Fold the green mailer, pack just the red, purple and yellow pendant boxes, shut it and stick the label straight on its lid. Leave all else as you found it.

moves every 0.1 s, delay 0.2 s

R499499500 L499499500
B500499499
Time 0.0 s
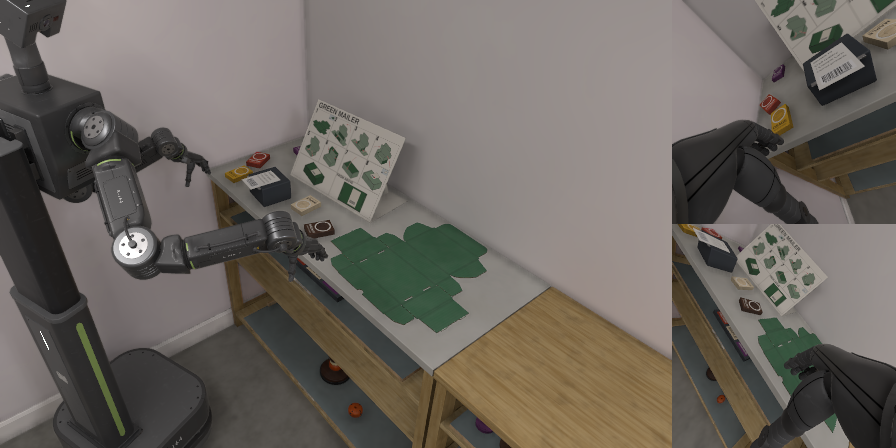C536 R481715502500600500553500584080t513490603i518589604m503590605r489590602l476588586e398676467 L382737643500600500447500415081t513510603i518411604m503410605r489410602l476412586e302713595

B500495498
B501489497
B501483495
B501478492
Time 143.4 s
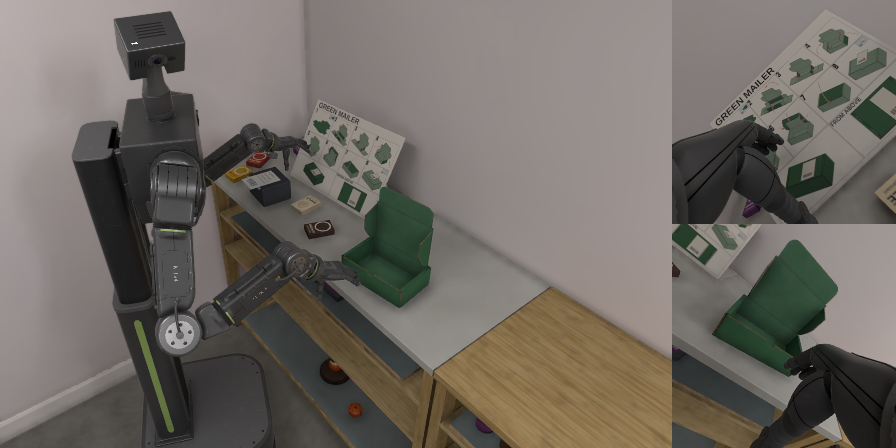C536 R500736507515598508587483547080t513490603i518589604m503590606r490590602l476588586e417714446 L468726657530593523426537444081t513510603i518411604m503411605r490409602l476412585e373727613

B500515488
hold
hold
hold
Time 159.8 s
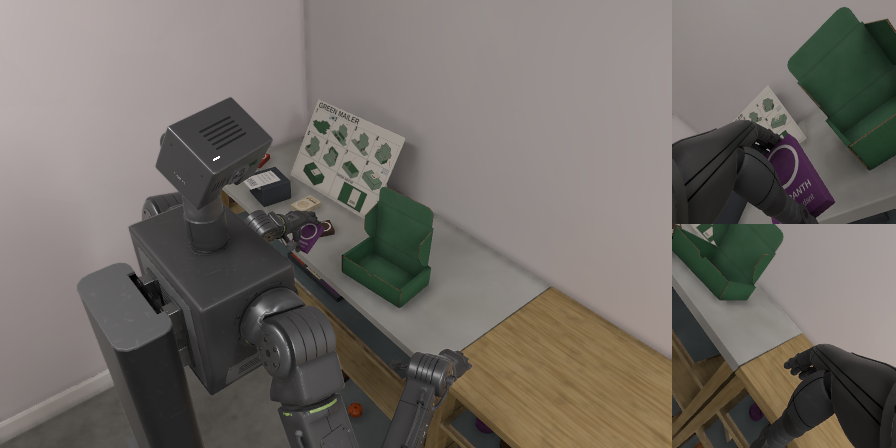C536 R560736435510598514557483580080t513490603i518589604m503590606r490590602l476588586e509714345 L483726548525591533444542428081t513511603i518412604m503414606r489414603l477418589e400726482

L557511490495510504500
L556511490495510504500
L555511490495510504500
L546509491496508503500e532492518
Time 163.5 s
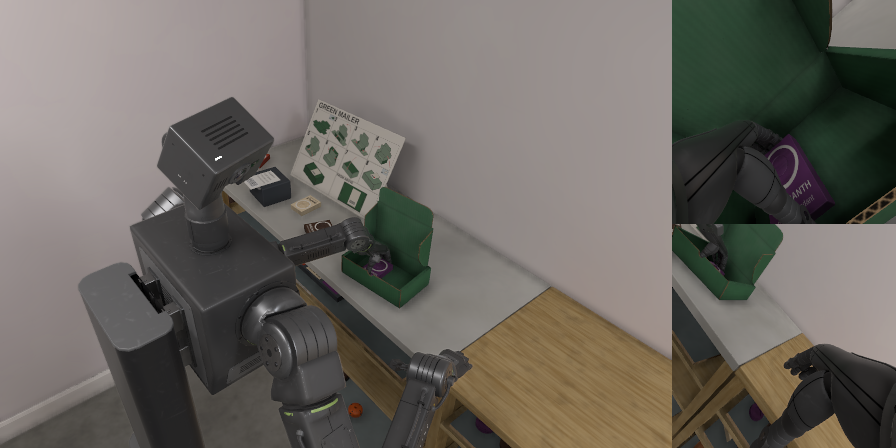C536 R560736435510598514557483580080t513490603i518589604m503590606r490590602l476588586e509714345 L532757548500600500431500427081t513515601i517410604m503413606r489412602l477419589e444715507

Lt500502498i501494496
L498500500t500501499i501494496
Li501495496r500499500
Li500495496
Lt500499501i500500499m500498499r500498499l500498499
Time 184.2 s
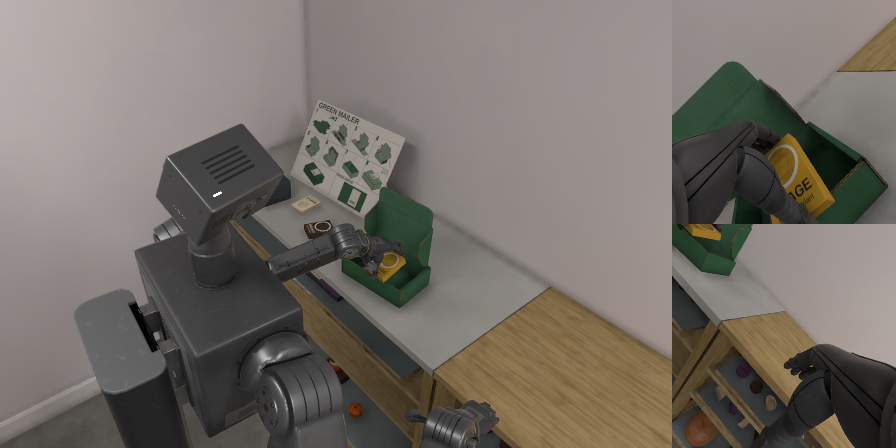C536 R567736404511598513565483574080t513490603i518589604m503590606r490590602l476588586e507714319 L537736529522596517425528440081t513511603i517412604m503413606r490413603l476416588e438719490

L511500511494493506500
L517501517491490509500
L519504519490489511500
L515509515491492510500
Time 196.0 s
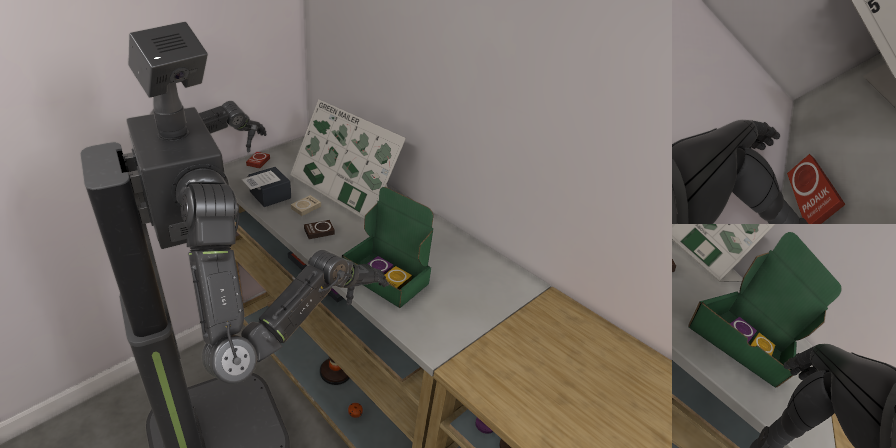C536 R519736503513598511576483563080t513490603i518589604m503590606r490590602l476588586e447714429 L424736707505599509462511408081t512519598i518402599m503402600r490401597l476404580e359693628

hold
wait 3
L500498498
hold
hold
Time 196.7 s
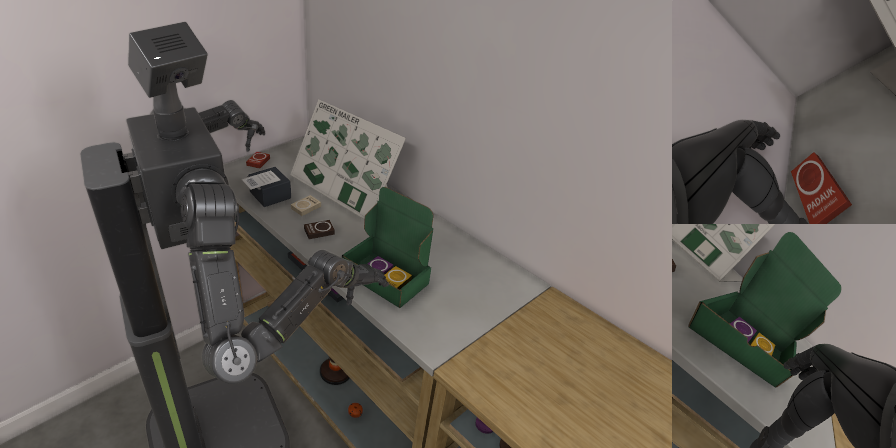C536 R519736503513598511576483563080t513490603i518589604m503590606r490590602l476588586e447714429 L424737708503599510464510407081t512519598i518402599m503402600r490401597l476404580e360693629

L500499498
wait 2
L500509503498500500500m500499500l500499499
L501521507496500501500
L501533512493500502500
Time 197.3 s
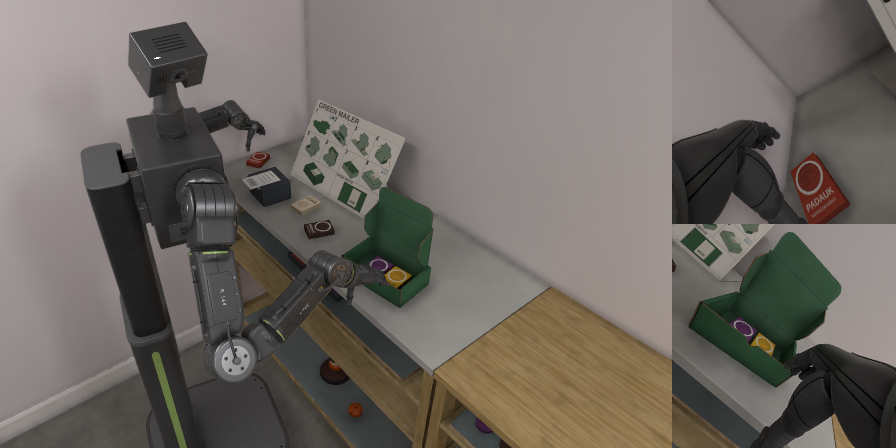C536 R519736503513598511576483563080t513490603i518589604m503590606r490590602l476588586e447714429 L424736708503599510464510407081t512519598i518402599m503402600r490401597l476404580e360693629

L502539513493500503500t500501500l500499499
L501537509495500502500
L501530504
L500522500499500500500
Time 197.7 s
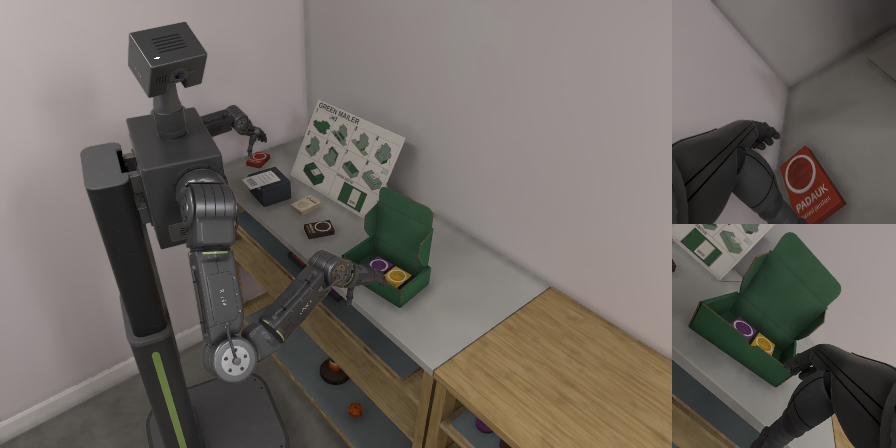C536 R519736503513598511576483563080t513490603i518589604m503590606r490590602l476588586e447714429 L424749712501600501464502407081t512520598i518402599m503401600r490401597l476405580e370695632

L499516499
L499509499
hold
hold
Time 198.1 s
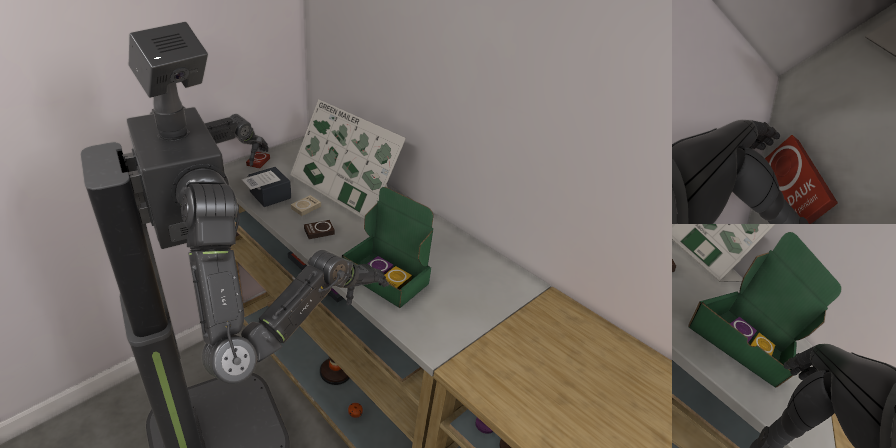C536 R519736503513598511576483563080t513490603i518589604m503590606r490590602l476588586e447714429 L425756713501600500463500407081t512520598i518402599m503401600r490401597l476405580e373697632

Lt500497501i500503502m500503502r500503502l500507505
Lt500495502i500505503m500506503r500505503l500510507
Li500505503m500506503l500509506
Li500506503m500506503r500505503
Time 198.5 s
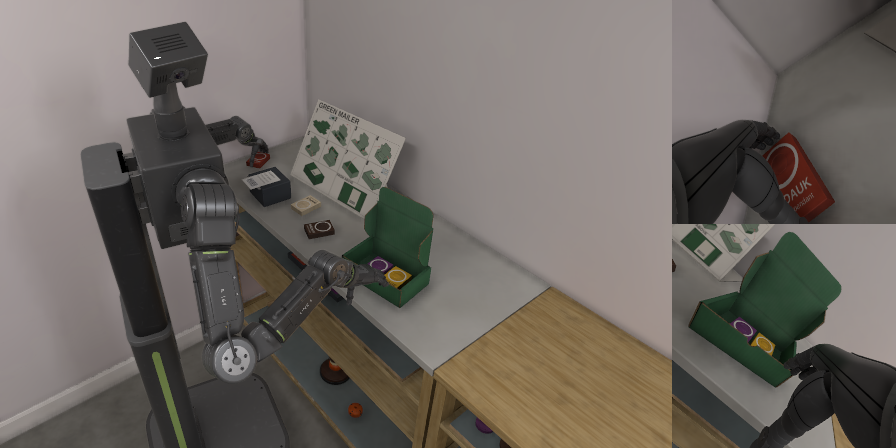C536 R519736503513598511576483563080t513490603i518589604m503590606r490590602l476588586e447714429 L425758713501600500463500407081t512520599i518402599m503401600r490401597l476406581e373697632

Lt500498501i500505503m500505503r500504503l500504502
Lt500498501i500505502m500505502r500505502l500504502
Lt500497502i500504502m500505501r500506501l500504502
Lt500496502i500504501m500505500r500506501l500505502
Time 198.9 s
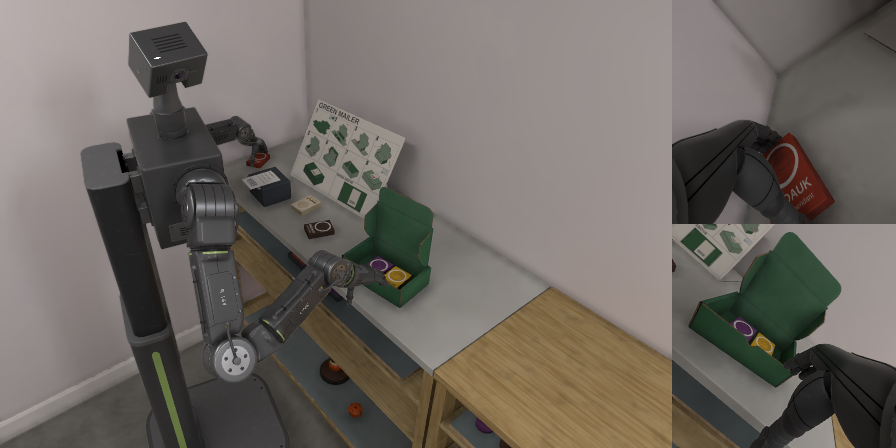C536 R519736503513598511576483563080t513490603i518589604m503590606r490590602l476588586e447714429 L425758713501600500463500407081t512515601i518409603m503409604r490407601l477416588e373697632

Lt500495502i499500500m500505500r500506500
Lt501499500i500498499m500505500r500505500l500504501
Lt500495502i500500501m500501500r500501500l500494498
Lt500488503i500504501m500502500r500502501
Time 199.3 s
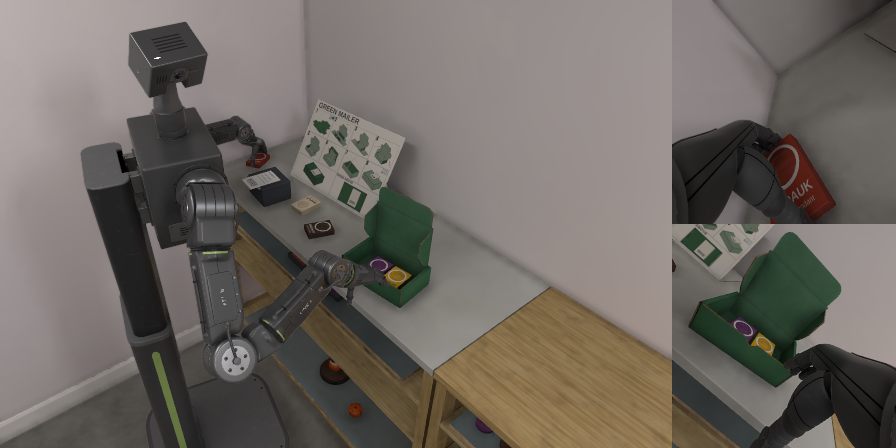C536 R519736503513598511576483563080t513490603i518589604m503590606r490590602l476588586e447714429 L425757713501600500463500407081t512513602i518412604m503414605r490414602l477423591e373697632

Lt499481504i500508502m500503500r500502501
Lm500504501
Lt499483504r500502500
hold
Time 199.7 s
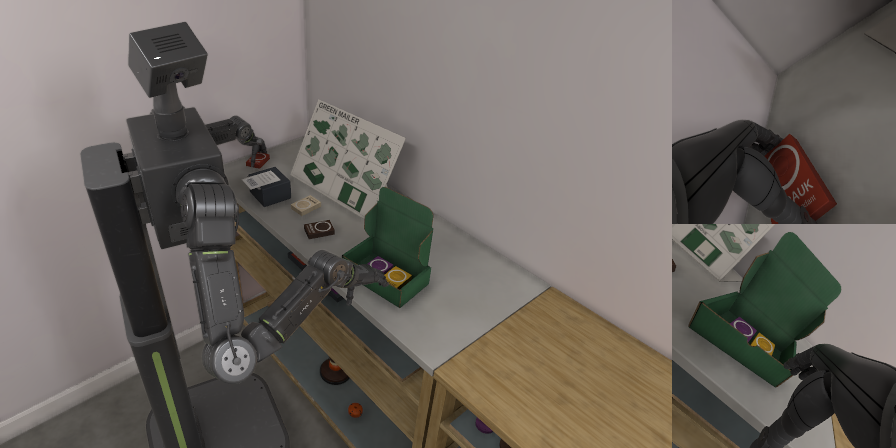C536 R519736503513598511576483563080t513490603i518589604m503590606r490590602l476588586e447714429 L425757713501600500464500407081t512512602i518412604m503415606r490415602l477417588e373697632

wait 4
L499494499
L499486499
L499473498501500500500
L499463495503500499500
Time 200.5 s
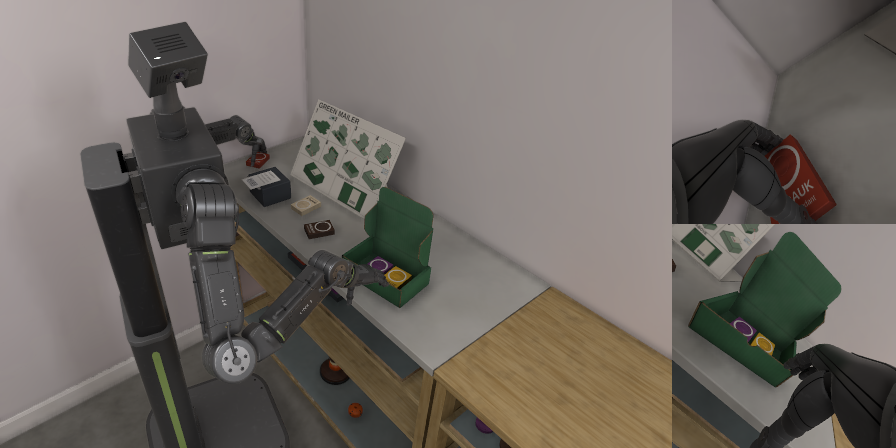C536 R519736503513598511576483563080t513490603i518589604m503590606r490590602l476588586e447714429 L425756713501600500464500407081t512512603i518412605m503415606r490415602l477417588e373697632

L499455488506501498500t500485503i499504501m501504500r500503501
L500454479507503497500
L509459469506507498500
L519468461503511499500e478492494
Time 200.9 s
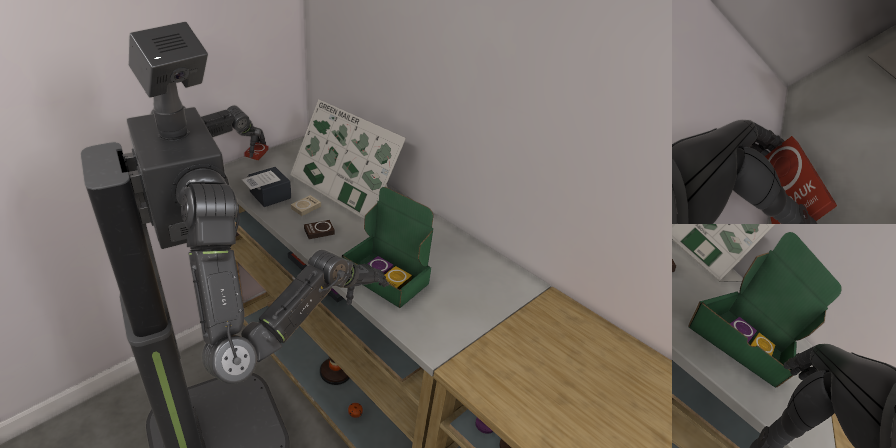C536 R519736503513598511576483563080t513490603i518589604m503590606r490590602l476588586e447714429 L424744711502600504463505407081t512511603i518413605m503415606r489415602l477417588e367694632

L528476455500514501500
L532480453498516501500
L534481452497517502500
L534482451497518502500
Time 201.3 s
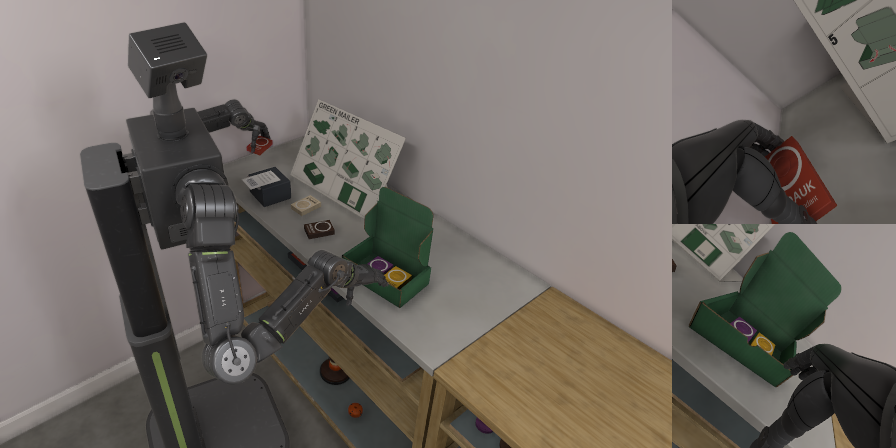C536 R519736503513598511576483563080t513490603i518589604m503590606r490590602l476588586e447714429 L431732697503600508451509413081t512511603i517413605m503415606r489415602l477417588e358691629

L534482451497518502500
L534482451497518502500
L534481451497518502500e510485513
L534482451497518502500e512483515
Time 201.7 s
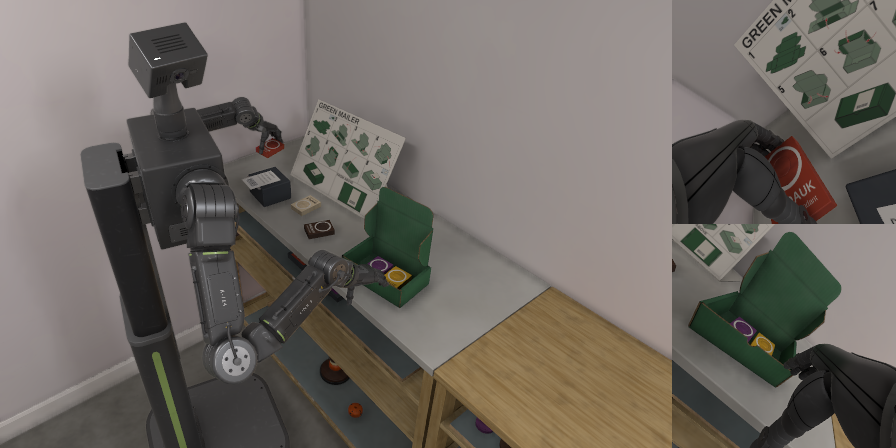C536 R519736503513598511576483563080t513490603i518589604m503590606r490590602l476588586e447714429 L443726680502600505434505425081t512511603i517413605m503415606r489415602l477417588e358688631

L534481451497518501500
L534482452497518501500
L534481452497518502500
L533482453498517502500
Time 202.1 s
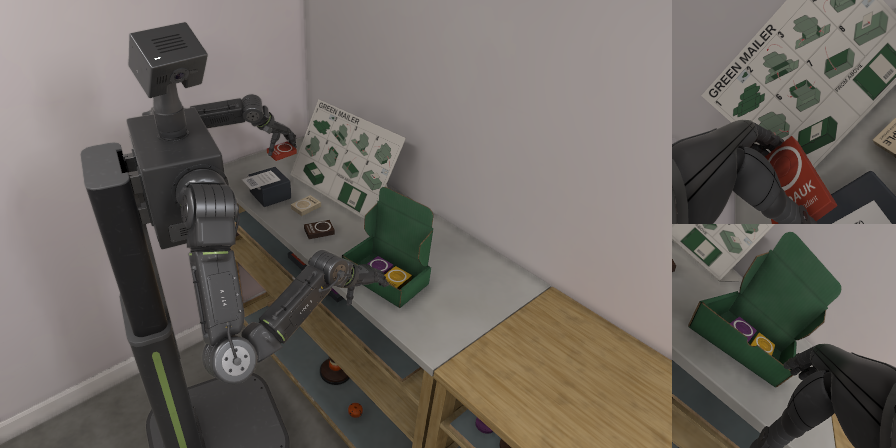C536 R519736503513598511576483563080t513490603i518589604m503590606r490590602l476588586e447714429 L456720663500600502419501441081t512511603i517413605m503415606r489415602l477417588e362683635

L528484460498514501500e527499509
L521488470498511501500e522499507
L512492482e513497505
L505496492499503500500
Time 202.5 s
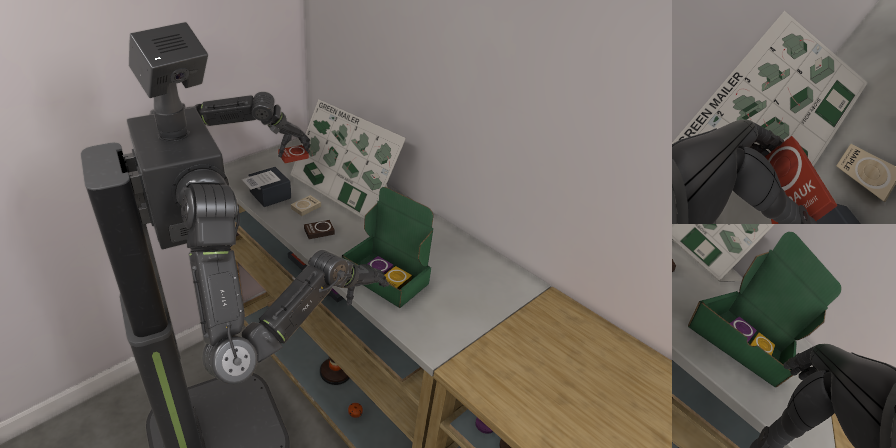C536 R520736503513598511576483563080t513490603i518589604m503590606r490590602l476588586e447714429 L467715648497600500409497458081t512511603i517413605m503415606r489415602l477417588e371681640

hold
hold
hold
hold
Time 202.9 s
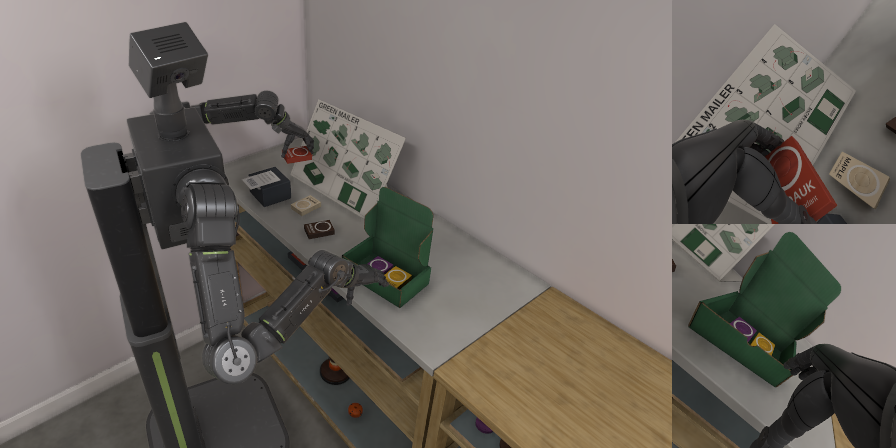C536 R519736503513598511576483563080t513490603i518589604m503590606r490590602l476588586e447714429 L469713645497600499408496462081t512511603i517413605m503415606r489415602l477417588e374680641

hold
L499500500
hold
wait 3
B500495503
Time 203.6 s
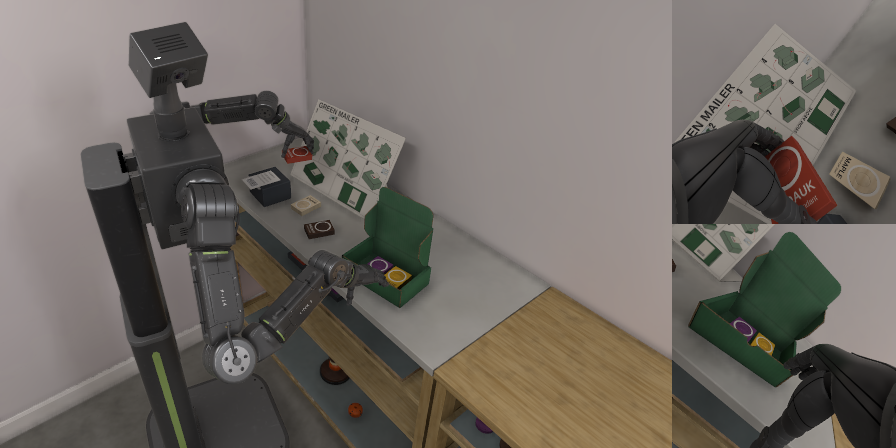C536 R519736503513598511576483563080t513490603i518589604m503590606r490590602l476588586e447714429 L469714645497600499408497462081t512511603i517413605m503415606r489415602l477417588e374680641

B499487508
Lt500486503i500503501m499504500r501503501 B498477514
B498468520
B498460525
